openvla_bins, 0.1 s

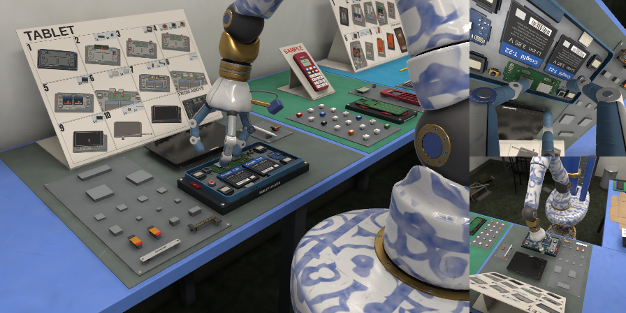R -28 -7 847, -18 94 30, -74 8 -67, 68, tips 0 -42 144, 36 21 144, -36 21 144. Base. Camera 419, -1 -89 -45

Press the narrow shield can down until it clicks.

128 131 129 128 128 128 122 128 128 128 128 128 128 128 128 128 128 128 128
